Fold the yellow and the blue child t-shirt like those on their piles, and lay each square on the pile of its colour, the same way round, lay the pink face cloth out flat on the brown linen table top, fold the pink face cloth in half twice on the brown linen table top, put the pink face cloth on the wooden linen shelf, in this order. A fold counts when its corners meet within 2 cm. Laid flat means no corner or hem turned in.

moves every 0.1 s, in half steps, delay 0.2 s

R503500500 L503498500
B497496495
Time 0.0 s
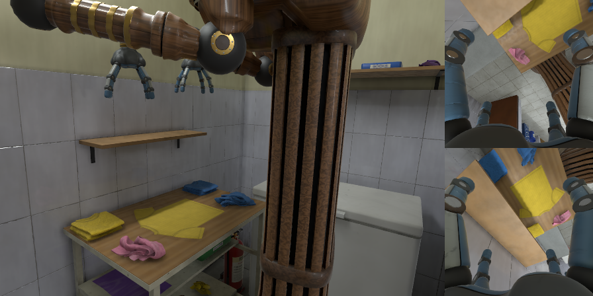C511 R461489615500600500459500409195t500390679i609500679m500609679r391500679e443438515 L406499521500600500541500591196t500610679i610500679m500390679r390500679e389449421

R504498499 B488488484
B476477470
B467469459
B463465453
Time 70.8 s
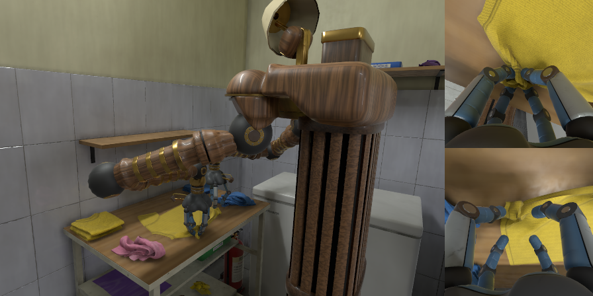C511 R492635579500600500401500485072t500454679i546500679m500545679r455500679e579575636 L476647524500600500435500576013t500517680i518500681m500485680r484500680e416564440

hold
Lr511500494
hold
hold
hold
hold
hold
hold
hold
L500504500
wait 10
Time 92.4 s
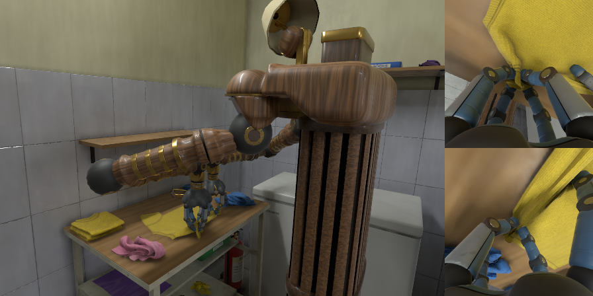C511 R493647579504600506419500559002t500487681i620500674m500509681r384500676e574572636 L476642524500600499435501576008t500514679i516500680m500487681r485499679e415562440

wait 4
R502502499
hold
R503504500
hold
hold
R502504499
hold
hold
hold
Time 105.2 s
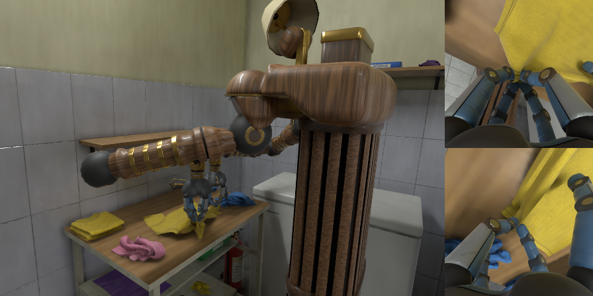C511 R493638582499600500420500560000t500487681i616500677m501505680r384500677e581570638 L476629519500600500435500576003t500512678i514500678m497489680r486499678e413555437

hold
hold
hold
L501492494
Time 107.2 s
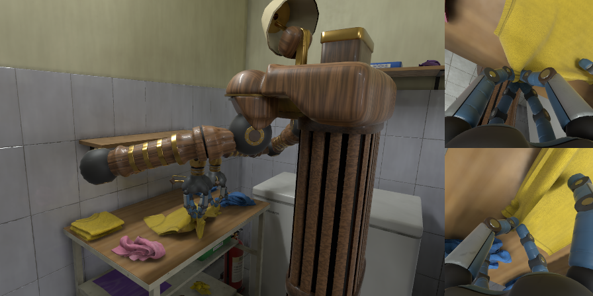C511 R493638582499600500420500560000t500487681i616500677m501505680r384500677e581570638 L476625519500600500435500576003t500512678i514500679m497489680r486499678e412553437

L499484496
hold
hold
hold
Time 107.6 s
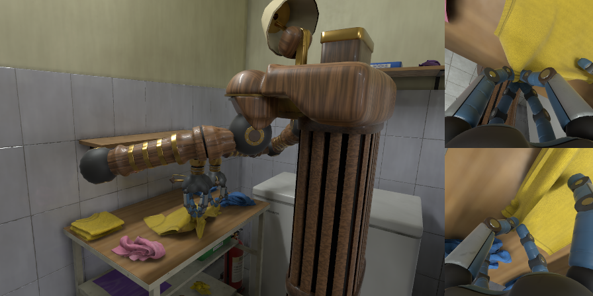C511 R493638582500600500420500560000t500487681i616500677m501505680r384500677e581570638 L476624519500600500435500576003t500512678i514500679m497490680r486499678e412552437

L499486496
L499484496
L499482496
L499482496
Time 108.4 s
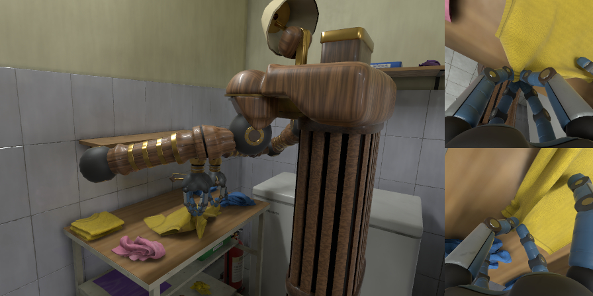C511 R493638582500600500420500560000t500487681i616500677m501505680r384500677e581570638 L476623519501600500435500576003t500512678i514500679m497490679r486500679e412551437

hold
L499486498
L499482498
L500480497
L499480496
hold
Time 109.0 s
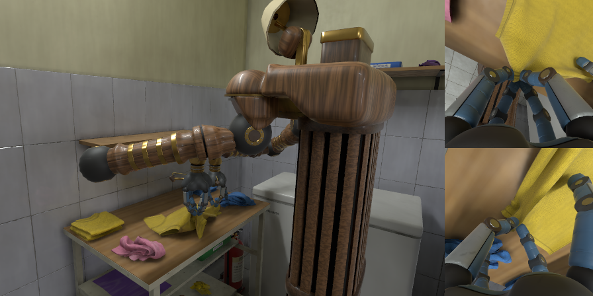C511 R493638582500600500420500560000t500487681i616500677m501505680r384500677e581570638 L476622519501600500435500576003t500512678i514500679m497490679r486500679e412551437

hold
Lr517498489
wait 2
L499486498
L499482498
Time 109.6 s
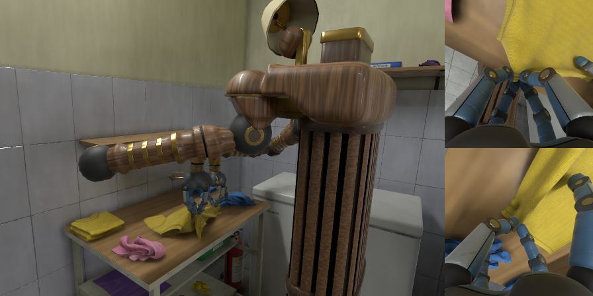C511 R493638582500600500420500560000t500487681i616500677m501505680r384500677e581570638 L476621519501600500435500576001t500511678i515499679m498491679r489502677e412551437

L500482497
L500482497
hold
L499486498
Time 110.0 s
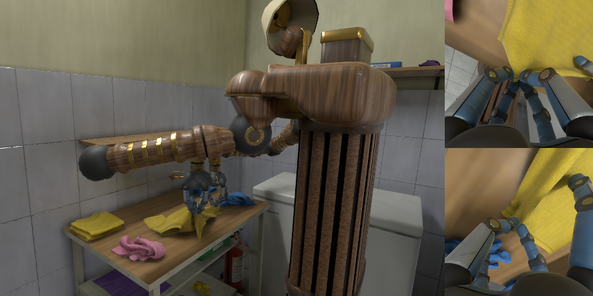C511 R493638582500600500420500560000t500487681i616500677m501505680r384500677e581570638 L476620519501600500435500576001t500511677i515499680m498491679r489502677e412550437

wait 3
R500500497 L494492499t500490494i480501488m502519488r514498491
R499502498 L493498501t500491495i482501489m502517489r512498492
R498502501 L490502500t500492496i484501491m502515491r511498494
R497502502 L490506500t500493496i485501491m502514491r510498494
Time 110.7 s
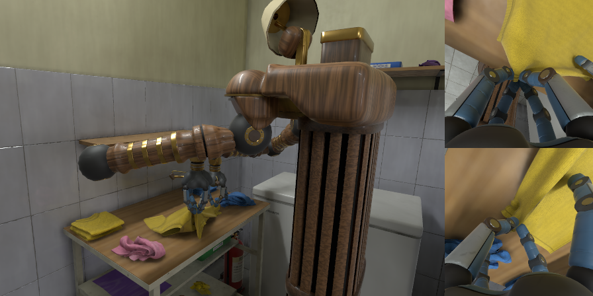C511 R493638582500600500420500560000t500487681i616500677m501505680r384500677e580570638 L476620519501600500435500576001t500511677i515499680m498491679r489502677e412550437

R497502502 L490510500m502513492
R496504501 L487512500t500494497i486501492r509498495
R496504501 L486514501m502512493
R497504502 L486516501500500503500
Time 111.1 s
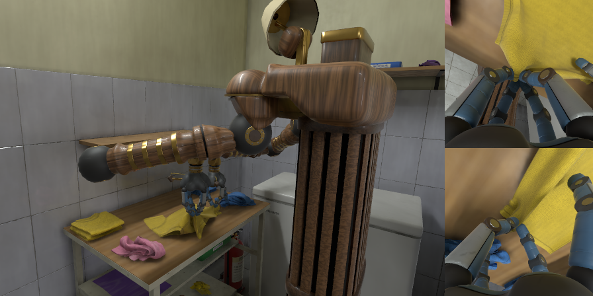C511 R492639583500600500420500560000t500487681i616500677m501505680r384500677e580570638 L474623520501600500435500576001t500511678i515500680m498491679r488502677e412551435

R497502502 L486518498
R497502502 L484520500
R495504504503498500500 L483520501i487500493
R494504502e488494502 L484520500
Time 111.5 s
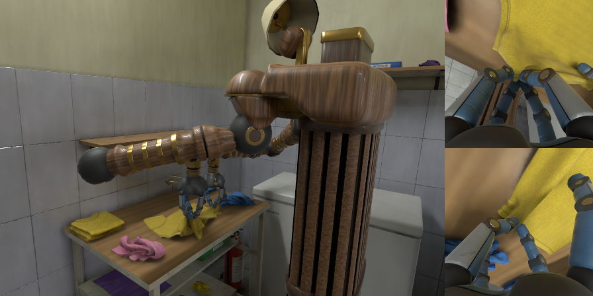C511 R491640583500600500420500560000t500487681i616500677m501505680r384500677e580571638 L470628520500600500435500576001t500511678i515500680m498491679r488502677e413552434

R494504502500500500500e491494502 L484520500r508498496
R495504504 L482520499
R494504502 L480520501
R494502499 L482520499
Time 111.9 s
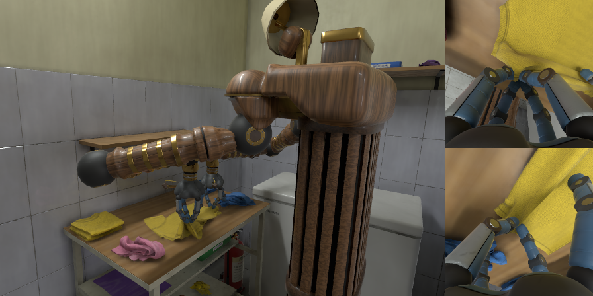C511 R489641584500600501419499559000t500487681i616500677m501505680r384500677e578570638 L467633521500600500435500576001t500511678i515500680m498491679r488502678e413554432

R496502501 L480518498
R494504502 L480516498
R494504502 L482516499
R496502501 L482516499
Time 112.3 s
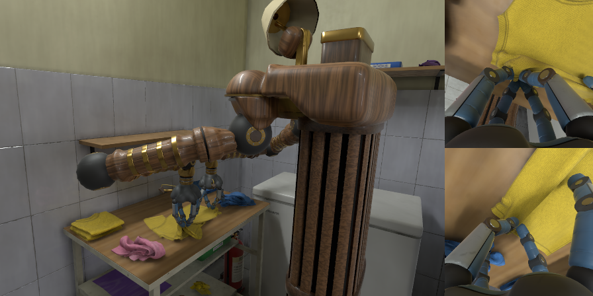C511 R488642585500600500419500559000t500487681i616500677m501505680r384500677e577570638 L463637521500600500435500576001t500511678i515500680m498491679r488502678e413555430

R496502501 L483514498
R496502501 L483512495
R497500500 L485510497
R497500500 L486508496
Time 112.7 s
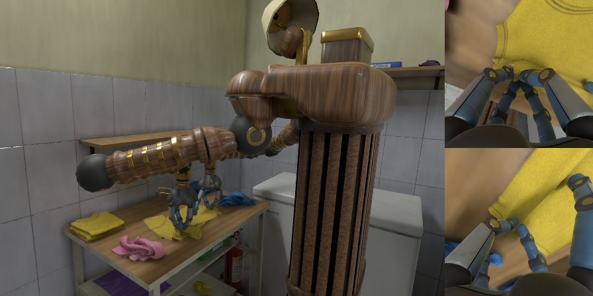C511 R486644585500600500419500559000t500487681i616500677m501505680r384500677e577571637 L459641521500600500435500576001t500511678i515500680m498491679r488502678e414556429

hold
L495500497
hold
hold
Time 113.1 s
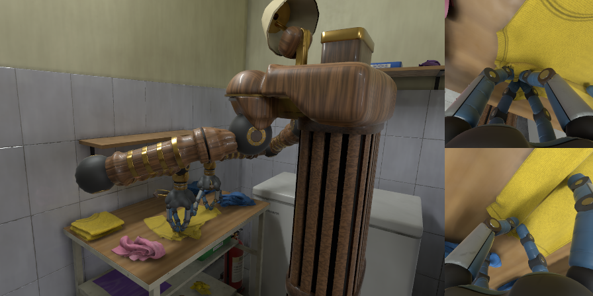C511 R486644585500600500419499559000t500487681i616500677m501505680r384500677e576571637 L457642521500600500435500576001t500512678i515500680m498491679r488502678e414556428

L502498499500500500500
hold
hold
L496500495
hold
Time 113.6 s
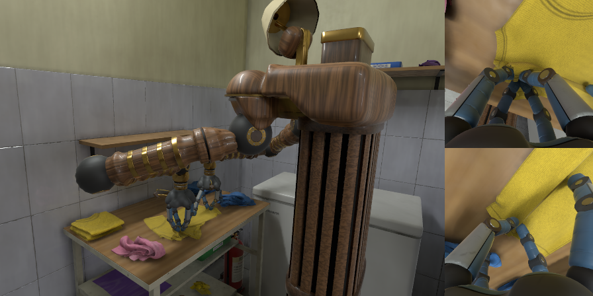C511 R486644585500600500419499559000t500487681i616500677m501505680r384500677e576571637 L458642522500600500435500576001t500512678i515500680m498491679r488502678e414557428

Rt500506495i504500498m499495496r496500498 Lt500499498i492500495m502506496r504498497
Rt500491498i514500493m499514500r484500491 Lt500513501i507500498m502489499r489498500
Rt500479499i523500487m499529501r476500486 Lt500520501i521500499m502473500r477498501
Rt500475500i521500487m499532502r479500487 Lt500520500i524500500m503475501r476498501
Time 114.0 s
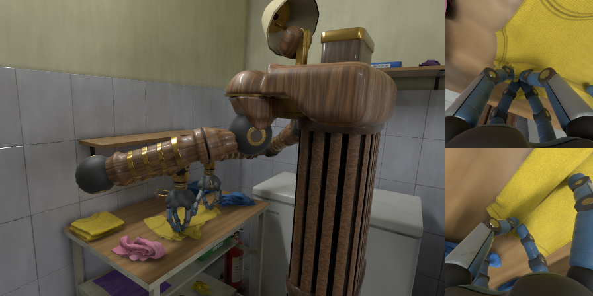C511 R486644585500600500419499559001t500486679i620500675m501506679r380500675e576571637 L458642522500600500435500576005t500514678i516500679m497489678r486502677e414557428

Rt500481500i516500489m500526500r485500489 L502498499t500518500m501477501r480500501
Ri510500492r491500492 Lr490500501
Rm500506499
hold
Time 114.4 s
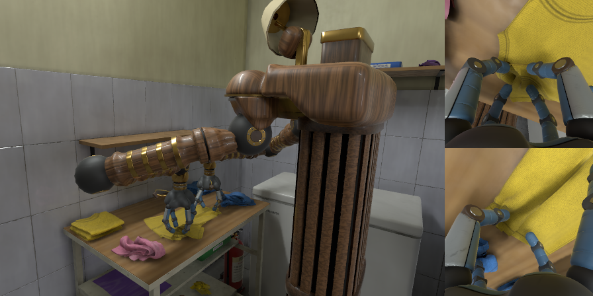C511 R486644585500600501419499559057t500461679i643500660m500538679r357500660e576571637 L457642521500600500435500576056t500538679i539500679m500463679r462500678e414556428

hold
hold
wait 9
R502476499 L499480496
R502452499 L495458491
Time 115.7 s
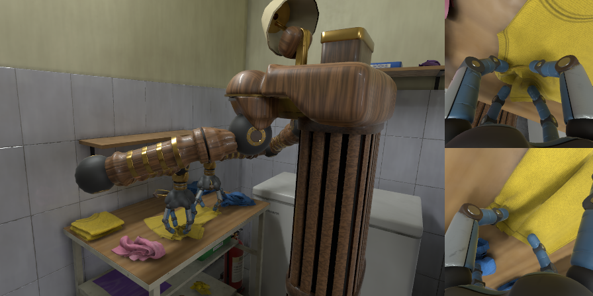C511 R486644585500600501419499559060t500460679i646500658m500540679r354500657e576571637 L457642521500600500435500576060t500540679i540500679m500460679r461500679e414556428

R500438497 L493444488
R502434499 L493442485
R507434502e492464512 L491438482
R512434506e497462512 L487436477
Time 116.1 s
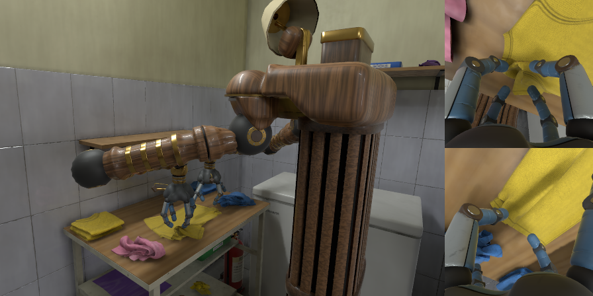C511 R486632585499600501419499559060t500460679i646500658m500540679r354500657e575566639 L456631519500600500435500576060t500540679i540500679m500460679r461500679e413550425

R521432514499500498500e510464513 L482436471498500501500
R532432521e527466515 L479436463
R544436529e542466515 L475438459
R553438537e556460517 L471440454
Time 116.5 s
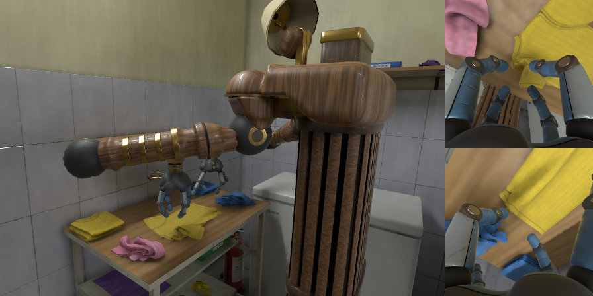C511 R490617589500600500419500559060t500460679i646500658m500540679r354500657e579558642 L452617513499600500435499576060t500540679i540500679m500460679r461500679e412540417

R560442544e567428521 L467444449
R566450548e576428516 L465448446
R567456549e585454507 L465456446
R567464549 L466462448
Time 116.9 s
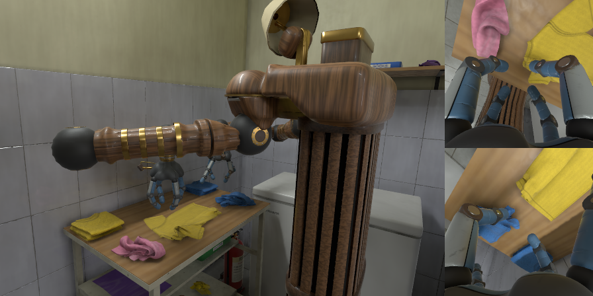C511 R503604598499600500419499559060t500460679i646500658m500540679r354500657e595545646 L444605502499600500435499576060t500540679i540500679m500460679r461500679e415532402

R563472544 L468468454
R553480537 L475476461
R530490522 L486488476
hold
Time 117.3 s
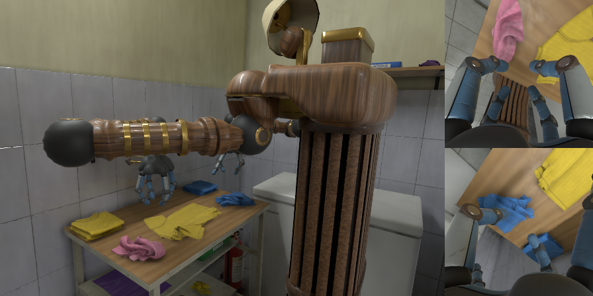C511 R516598608499600500419499559060t500460679i646500658m500540679r354500657e613541645 L437598492499600500435499576060t500540679i540500679m500460679r461500679e421527389

L499500498
hold
hold
hold
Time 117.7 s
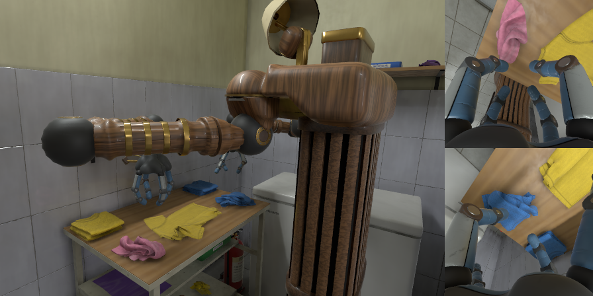C511 R517598609500600500419500559060t500460679i646500658m500540679r354500657e614541645 L436598491499600500435500576060t500540679i540500679m500460679r461500679e421526388

hold
R502498499
hold
hold
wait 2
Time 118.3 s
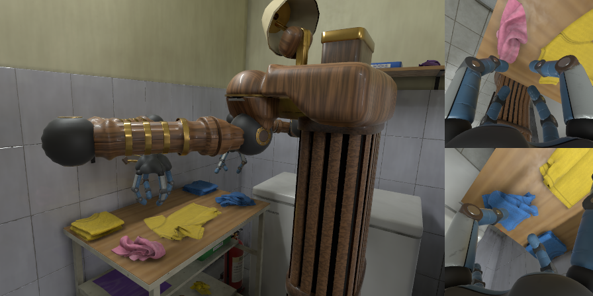C511 R517598609500600500419500559060t500460679i646500658m500540679r354500657e614541645 L437597491499600500435500576060t500540679i540500679m500460679r461500679e421526388

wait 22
R481504492500496500500t500503500m500497500 L502506519500504500500t500498500i497500500m500502500r503500500
R459510487500488500500t500509500m500495500 L501512540500508500500t500492500i495500500m500508500r505500500
R444516483500484500500t500505500m500495500 L498518552500512500500t500490500i495500500m500510500r505500500
R440520482500482500500t500505500m500495500e429502507 L499522557500514500500t500495500i495500500m500505500r505500500
R437524478501480502500t500504500m500495500 L502526560500516500500t500496500i495500500m500504500r505500500
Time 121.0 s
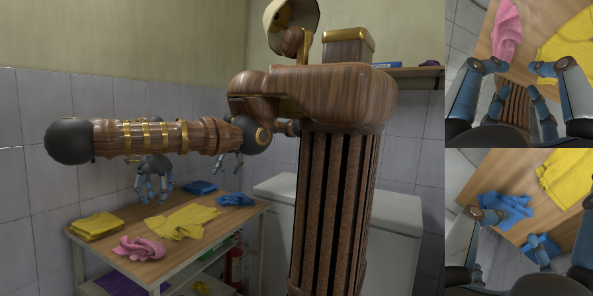C511 R509600607500600500415500553050t500466679i646500658m500536679r354500657e604542646 L436600498500600499439500579048t500533679i536500679m500466679r464500679e417528396

R436528477501478502500t500501500m500499500 L503530562503518500500t500499500i499500500m500501500r501500500e481530566
R435534475501476502500t500504499i499500501m500494498r502500502 L504536563503520500500t500496499i495500498m500506498r505500498
R432540475500476503500t500501500i500500499m500497500r500500501 L504542563503520500500t500499500i497500500m500501500r502500500
R435544475500476503500t500503499i499500500m500496499r501500501 L504546563501520502500t500498499i496500499m500503499r504500499
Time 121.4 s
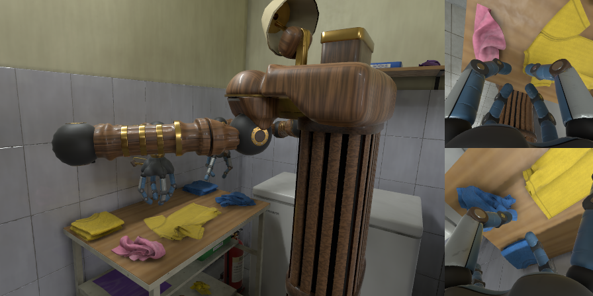C511 R494607602501600500407501538044t500469679i646500658m500532679r354500657e588544646 L436607512500600499451501587041t500530679i532500679m500470679r468500679e413533411

R439548477501474502500t500505498i497500502m500493497r506500505 L503548562501520502500t500496498i493500497m500506497r507500497
R441550478501474502500t500500501i503500497m500500501r499500499e436518487 L505550557503520500500t500501501i500500501m500499501r500500501
R446552477500474503500t500498501i503500498m500502501r497500497e442520485 L505552552503520500500t500502501i502500501r498500501
R451554477500474503500i507500494r493500494e449524484 L506552546503520500500
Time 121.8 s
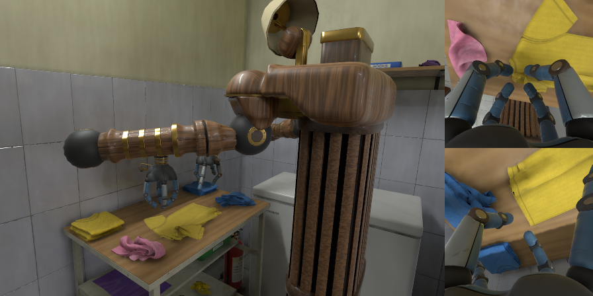C511 R480617597501600500402501519033t500473678i639500664m500526677r361500664e572548644 L437618526500600499465501594033t500527677i526500677m500474677r474500677e411539426

R458556479500476503500i505500496e454524483 L506552543503518500500
R464554483500478503500i504500497r495500496 L509554537501514502500
R469556484500480503500r498500498 L506556531501510502500
R475556484501484502500 L507554528503508500500
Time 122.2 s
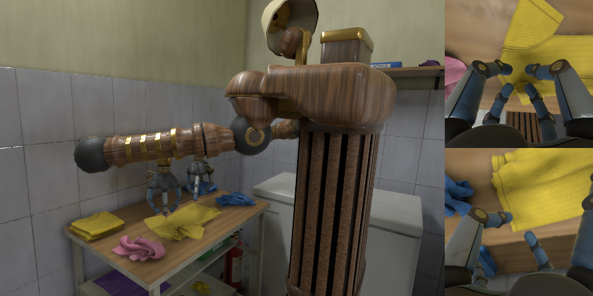C511 R470630593501600500400501500040t500470679i645500658m500530679r355500658e562553640 L438631536500600499478501597040t500530679i530500679m500471679r470500679e411545437

R480556488501486502500r499500499 L507552522503506500500
R484550490500486503500r497500497 L505546516501506502500
R488542492500488503500e483516488 L504538512501506502500
R495522494501494502500r497500497 L503522508
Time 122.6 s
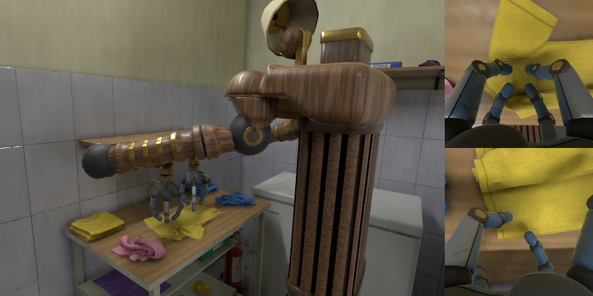C511 R465643590500600500401500488040t500470679i646500658m500530679r356500660e557559637 L439643542500600500483500599040t500530679i530500679m500471679r470500679e412551443

R500506497r497500497
R502498499
L503498498500500500500
L502498499
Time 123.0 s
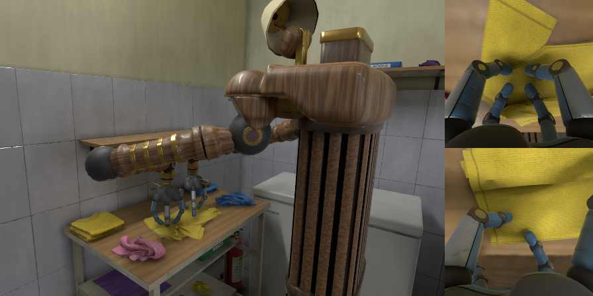C511 R464646589500600500401500485040t500470679i646500658m500530679r356500660e556560636 L439646543500600500485500599040t500530679i530500679m500471679r470500679e413553444

hold
R502502499 L502500499
R502506499 L502506499
R502510499 L502510499
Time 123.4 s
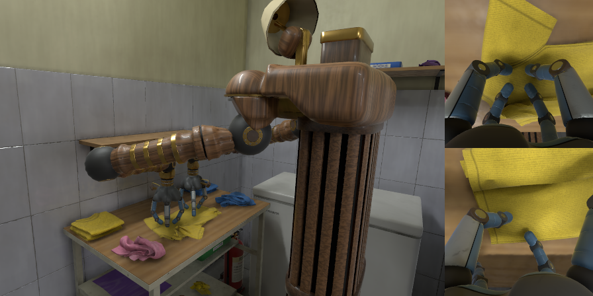C511 R464646590500600500401500485040t500470679i646500658m500530679r356500660e556560636 L439646543500600500485500599040t500530679i530500679m500471679r470500679e413553444

R502510499 L502510499
R502510499 L502508499
L502506499
hold
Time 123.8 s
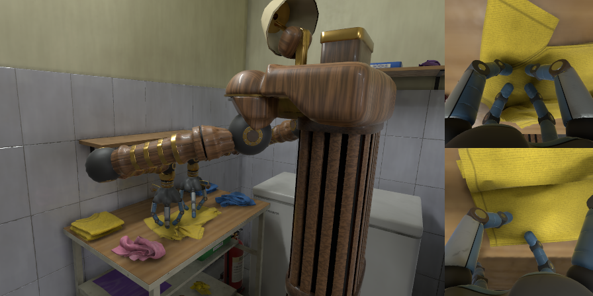C511 R464648589500600500401500485039t500470679i646500658m500529678r357500660e556561636 L439648543500600500485500599040t500530679i530500679m500471679r470500679e413554445

L502504499
R502504499m500501501
hold
R502502499 Lt500501501i500500501r500500501
Rm501501502 L500502497m500499500
hold
Rm501502502
Rt500500501 Lr499499500
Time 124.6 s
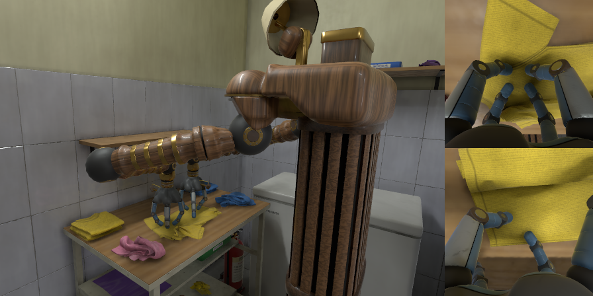C511 R464648589500600500401500485039t500470679i646500658m500529679r357500660e556561636 L439648543500600500485500599040t500530679i529500679m500471679r471500679e413554444

hold
Lm499499501
R501504502m501503501 L498504501
R498502504 L495504504
R493502508t500499500 L492502509i501501500
R490504510m499503501 L487504513i502501500m501499500r500501500
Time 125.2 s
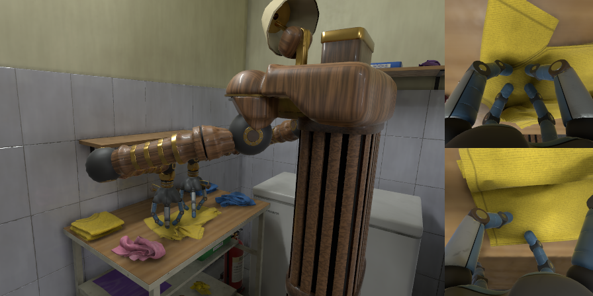C511 R463647590500600500401500485039t500471679i646500658m501529679r357500660e556561636 L438648543500600500485500599040t500529679i529499679m499470679r470499679e413554445

R492502512 L486504514
R492502512t500499500 L484504512
R490502513m498504502 L484504515
R488502514 L482504516t500502501i502501501
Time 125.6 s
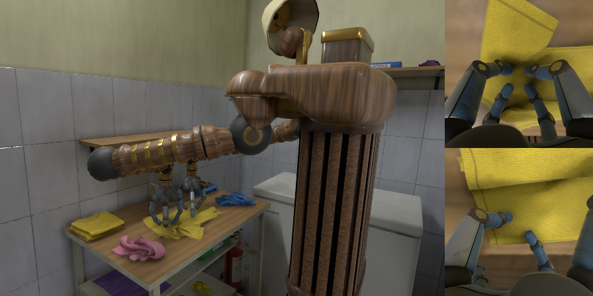C511 R461648592500600500401500485039t500470679i646500658m501529679r357500660e555561635 L435648546500600500485500599040t500529679i529500678m500470679r470499679e413553447

R487504516 L481502518t500503501
R487504516 L481502518m501500501
R487504516m498505502 L479502519r499501501
R487504516 L479504519
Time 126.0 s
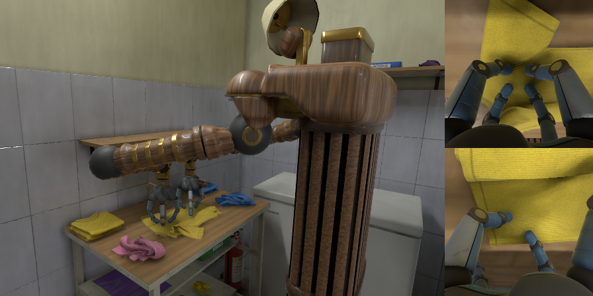C511 R459648596500600500401500485039t500470679i646500658m501529679r357500660e554561635 L431648550500600500485500599040t500529679i530500679m500470679r470500679e413553450

R487504516 L481504521r500501501
R486504518m498506502 L481502521
R486504518 L479502519
R486504518m498506502 L479502519
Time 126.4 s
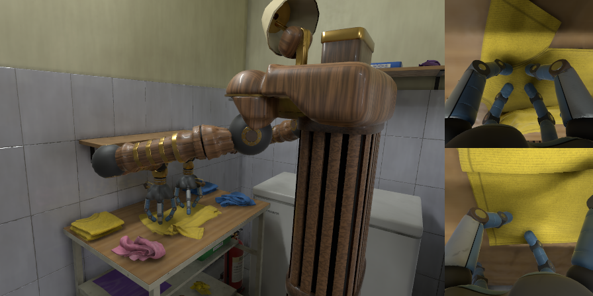C511 R455648599500600500401500485039t500470679i646500658m500529678r357500660e552561634 L427647554500600500485500599040t500530679i530500679m500470679r470500679e414552454

R487502516 L481502518r499501500
R488502514m498505502 L481502518i501500501
R488504514m498505502 L481502518
R490502513 L482502516m500500499r499501500
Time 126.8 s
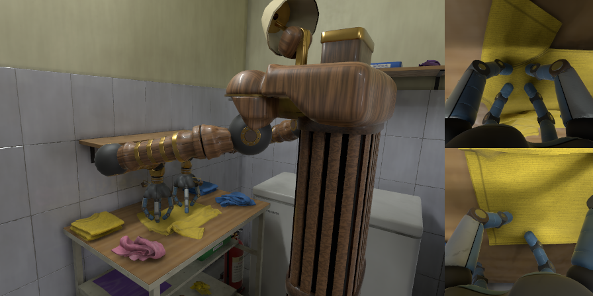C511 R452648603500600500401500485040t500470679i646500658m500530679r357500660e551560634 L423647558500600500485500599041t500530679i530500679m500470679r471500679e414552457

R490502513t500500501 L486502514
R490502510t500501500 L487502513
R492502509t500501500 L486502511
R493502511t500499500 L487502510
